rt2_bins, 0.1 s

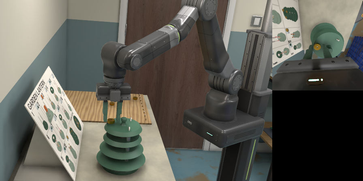R 674 39 1002, -1 0 -100, -93 37 1, 33. Base. Camera 1223 917 1478, -56 -76 -34, -82 56 9

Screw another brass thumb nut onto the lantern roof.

0 123 119 133 127 127 133 177 128 128 128
